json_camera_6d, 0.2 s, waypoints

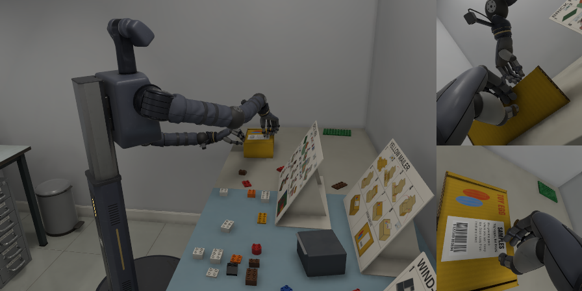R 253 -62 1860, 2 94 33, 64 -27 73, 21, tips 15 29 124, 21 65 125, 4 65 125, -12 66 122, -28 67 109. L 124 -24 1911, 89 45 6, -42 77 48, 8, tips 15 -35 124, 21 -58 125, 4 -58 125, -12 -59 122, -27 -60 109. Base. Camera 726, -5 -93 -36
{"right": {"position": [0.253, -0.062, 1.860], "rotation": [-0.772, -0.194, 0.605, 0.635, -0.265, 0.725], "gripper": 0.021, "thumb": [0.015, 0.029, 0.124], "index": [0.021, 0.065, 0.125], "middle": [0.004, 0.065, 0.125], "ring": [-0.012, 0.066, 0.122], "little": [-0.028, 0.067, 0.109]}, "left": {"position": [0.124, -0.024, 1.911], "rotation": [-0.173, 0.455, -0.873, -0.419, 0.768, 0.484], "gripper": 0.008, "thumb": [0.015, -0.035, 0.124], "index": [0.021, -0.058, 0.125], "middle": [0.004, -0.058, 0.125], "ring": [-0.012, -0.059, 0.122], "little": [-0.027, -0.060, 0.109]}, "base": [0.000, 0.000, 0.000]}

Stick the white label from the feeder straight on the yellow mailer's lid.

{"right": {"position": [0.253, -0.061, 1.860], "rotation": [-0.771, -0.193, 0.606, 0.636, -0.266, 0.724], "gripper": 0.021, "thumb": [0.015, 0.029, 0.124], "index": [0.021, 0.065, 0.125], "middle": [0.004, 0.065, 0.125], "ring": [-0.012, 0.065, 0.122], "little": [-0.028, 0.068, 0.109]}, "left": {"position": [0.125, -0.024, 1.911], "rotation": [-0.173, 0.456, -0.873, -0.420, 0.768, 0.484], "gripper": 0.007, "thumb": [0.015, -0.035, 0.124], "index": [0.021, -0.058, 0.126], "middle": [0.004, -0.058, 0.125], "ring": [-0.012, -0.058, 0.122], "little": [-0.028, -0.060, 0.109]}, "base": [0.000, 0.000, 0.000]}
